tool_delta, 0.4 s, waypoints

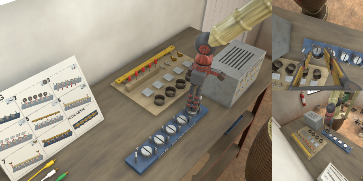R 241 794 804, -1 100 -1, -45 -1 -89, 48. Base. Camera 1740, 0 67 74, 100 0 0

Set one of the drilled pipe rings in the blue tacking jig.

R497498512501500501495 B500500500
